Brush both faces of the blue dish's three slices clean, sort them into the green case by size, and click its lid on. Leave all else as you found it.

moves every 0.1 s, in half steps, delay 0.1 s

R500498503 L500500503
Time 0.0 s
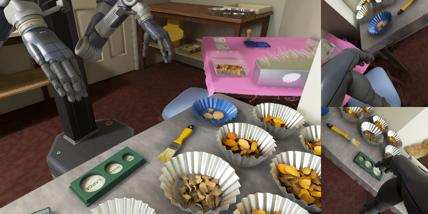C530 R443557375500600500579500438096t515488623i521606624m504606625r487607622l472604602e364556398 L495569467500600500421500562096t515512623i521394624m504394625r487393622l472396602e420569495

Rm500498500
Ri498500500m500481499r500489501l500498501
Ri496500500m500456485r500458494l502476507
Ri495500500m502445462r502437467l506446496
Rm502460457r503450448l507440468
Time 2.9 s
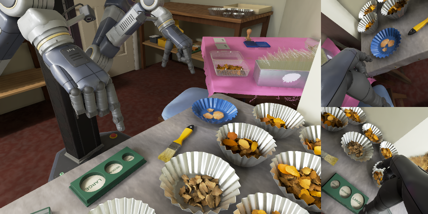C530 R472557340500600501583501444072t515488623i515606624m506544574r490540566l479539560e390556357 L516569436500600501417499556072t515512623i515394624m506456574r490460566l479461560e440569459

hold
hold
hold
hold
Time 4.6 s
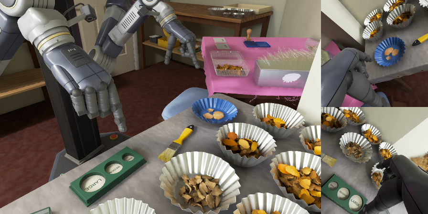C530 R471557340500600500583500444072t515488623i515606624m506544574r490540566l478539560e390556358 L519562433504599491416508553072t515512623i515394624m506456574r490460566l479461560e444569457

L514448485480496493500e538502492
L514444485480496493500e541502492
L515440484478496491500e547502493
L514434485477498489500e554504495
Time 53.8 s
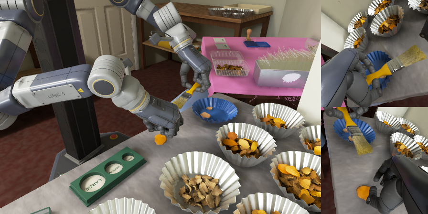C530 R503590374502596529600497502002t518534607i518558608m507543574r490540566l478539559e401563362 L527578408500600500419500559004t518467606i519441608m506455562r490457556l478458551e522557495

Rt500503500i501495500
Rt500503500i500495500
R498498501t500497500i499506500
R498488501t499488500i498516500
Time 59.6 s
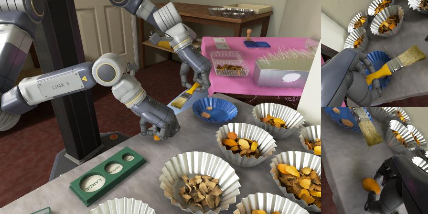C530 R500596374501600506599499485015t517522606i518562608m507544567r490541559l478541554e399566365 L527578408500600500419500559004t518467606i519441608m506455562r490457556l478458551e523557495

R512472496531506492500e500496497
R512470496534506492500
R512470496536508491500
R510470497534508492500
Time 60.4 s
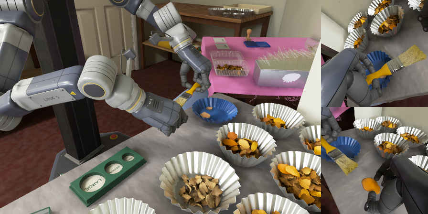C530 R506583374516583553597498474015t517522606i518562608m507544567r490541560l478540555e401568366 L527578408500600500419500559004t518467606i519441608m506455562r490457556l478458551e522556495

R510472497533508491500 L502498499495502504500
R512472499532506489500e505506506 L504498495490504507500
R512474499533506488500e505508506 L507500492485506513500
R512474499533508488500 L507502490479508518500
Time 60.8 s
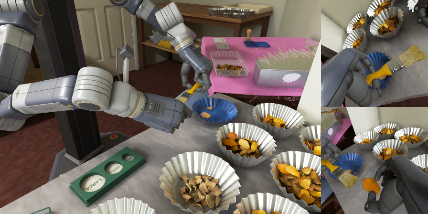C530 R509576374525566571595498469015t517522606i518562608m507544567r490541560l478540555e401570368 L527578407496600495420500560004t518467606i519441608m506455562r490457556l478458551e522558498

R510474500533508488500 L511500487474508522500
R510474500532506486500 L511500484472510523500
R512474499532506486500 L513500483474510522500
R512474499532508486500 L513500483474510522500
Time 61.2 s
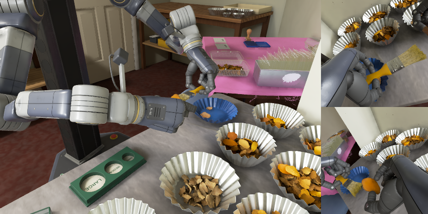C530 R512570374534543584593498463015t517522606i518562608m507544567r490541560l478540555e403573372 L529578403479595477425499566004t518467606i519441608m506455562r490457556l478458551e517564504

R511474502532508486500 L511502484473510525500
R511474504532506486500 L511502484473510525500e485514513
R511474502532506486500 L513502483475510523500
R511474502532508486500 L513502483476510525500
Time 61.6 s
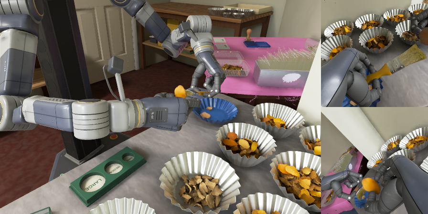C530 R516562374542514589590498457015t517522606i518562608m507544567r490541560l478540555e405577377 L531579398458582461431499573004t518467606i519441608m506455562r490457556l478458551e514568507

R511476502532508486500 L511502484476508525500
R511478502528506487500 L509502486479508523500
R507484502520504490500 L506502488483506517500
R504488502514504492500 L504500492488504511500
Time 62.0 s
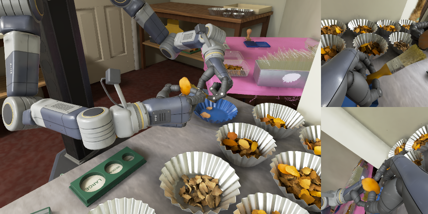C530 R518558374547493588588500453015t517522606i518562608m507544567r490541560l478540555e407580382 L533579394444568453436499576004t518467606i519441608m506455562r490457556l478458551e512570505

R501492502508502497500
R498496501 L500498500498500501500
hold
hold
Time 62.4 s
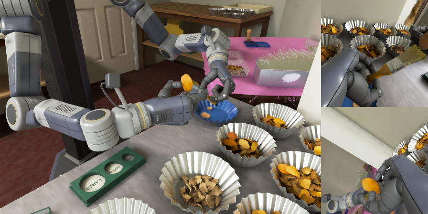C530 R519556374548488587588500452015t517522606i518562608m507544567r490541560l478540555e407580383 L534579393441564451436500577004t518467606i519441608m506455562r490457556l478458551e512570505

hold
hold
L496498501
hold
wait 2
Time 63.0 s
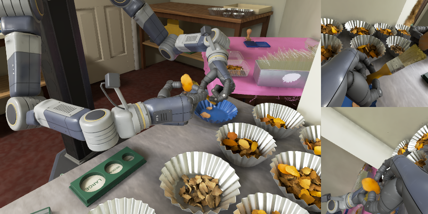C530 R519556374548488587588500452015t517522606i518562608m507544567r490541560l478540555e407580383 L533579393441564451436500577004t518467606i519441608m506455562r490457556l478458551e511570505

L493490498
L490482493
L483472487
L480468483
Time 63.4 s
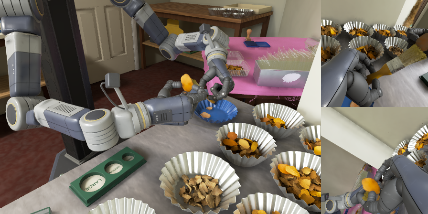C530 R519556374548488587588500452015t517522606i518562608m507544567r490541560l478540555e407580383 L531575391441564451436500577004t518467606i519441608m506455562r490457556l478458551e512569503

L483480483
L485496483
L482514486e498500494
L477524489e493506498
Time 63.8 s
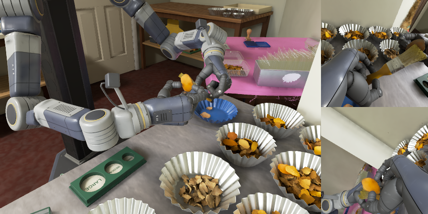C530 R519556374548488587588500452015t517522606i518562608m507544567r490541560l478540555e407580383 L528574387441564451436500577004t518467606i519441608m506455562r490457556l478458551e513568501

L488518494
L504506495
L516502495
L518500494
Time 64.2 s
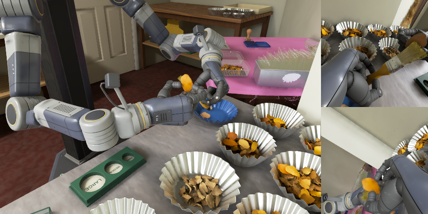C530 R519556374548488587588500452015t517522606i518562608m507544567r490541560l478540555e407580383 L528577386441564451436500577004t518467606i519441608m506455562r490457556l478458551e513569500

L503498500
L483500507t501493498i501509495
L474502512t501495498i501507496
L477500509
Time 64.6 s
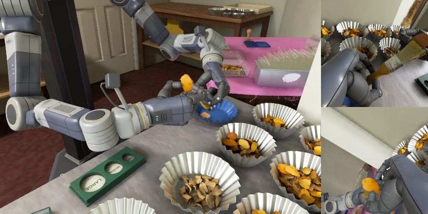C530 R518556374548488587588500452015t517522606i518562608m507544567r490541560l478540555e407580383 L525577387441564451436500577004t518467606i518441607m506455562r490457556l478458551e512570501

L495500504
L514500495
L524500492
L521500492t500494498i501508496
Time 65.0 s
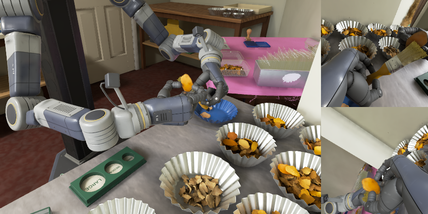C530 R519556374548488587588500452015t517522606i518562608m507544567r490541560l478540555e407580383 L528577386441564451436500577004t518467606i519441607m506455562r490457556l478458551e512569500

L503500500i501507496
L483500507
L474500512
L475500513
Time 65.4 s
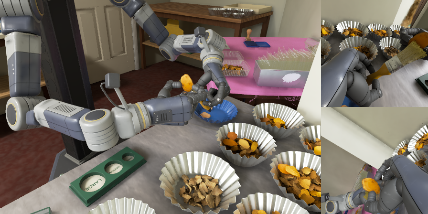C530 R519556374548488587588500452015t517522606i518562608m507544567r490541560l478540555e407580383 L526578387441564451436500577004t518467607i518441607m506455562r490457556l478458551e511570501

L494498512e500500510
L512498513e509494508
L525500521
L529506529
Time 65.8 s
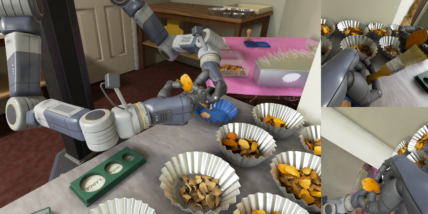C530 R519556374548488587588500452015t517522606i518561608m507544567r490541560l478540555e407580383 L528578390441564451436500577004t517467607i518441607m506455562r490457556l478458551e511570504

L523510528
L511514522
hold
L500502503
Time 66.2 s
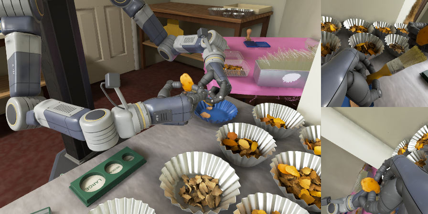C530 R519556374548488587588500452015t517522606i518561608m507544567r490541560l478540555e407580383 L531580394441564451436500577004t517467607i518441607m506455562r490457556l478458551e510572506

hold
L498498501
R498500501e497496492 L498496504
R493502498496500501500 L500492517502500496500
R486504491489500506500 L501488534505498494500
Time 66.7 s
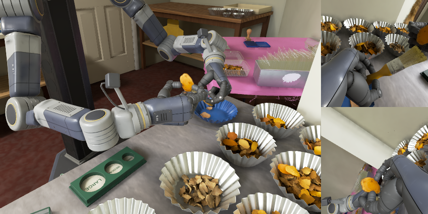C530 R518557373548489587588500452015t517522606i518561608m507544567r490541560l478540555e406580382 L531580396441565452436500577004t517467607i518441607m506455562r490457556l478458551e510572507

R475508483482498509500 L501480559510494490500
R466512478474498512500 L499472580514492485500t501493496
R462514476471498514500 L502468593515492484500t502491496i502508496e489500553
R460516472469498515500 L501466599517492483500t502490495i502510495e492496553
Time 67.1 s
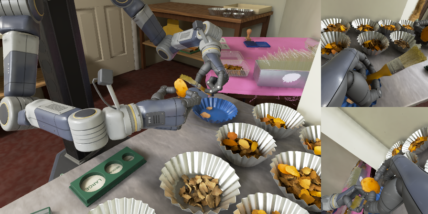C530 R513560369547506588588499453015t517522606i518561608m507544567r490541560l478540555e402578379 L532576409450573454433500574004t518467606i518441607m506455562r490457556l478458551e507573516

R460518472469498518500 L502466600519492481500t502489494i502511494e492494550
R460518472469498518500 L502466600520492483500t502487493i502512493e493492548
R459518471467498517500 L502466600518492484500t502486493i503514492e496490545
R460518472467496517500 L502466600518492484500e496488545
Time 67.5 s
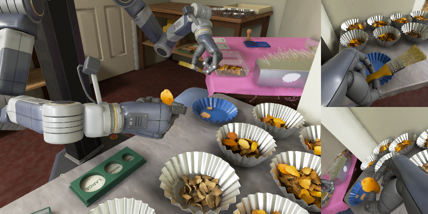C530 R504565363544532584589500454015t517522606i518561608m507544567r490541560l478540555e397574374 L533569431463585461427500569003t518466606i520442607m506455562r490457556l478458551e504572527

R461516474469498515500 L502466600520492483500t501485493e499482546
R461516474469498515500 L502468598521492485500e499478546
R461518474467498517500 L502470593519492486500e499478543
R461518474467498517500 L501470586518492487500e498478541
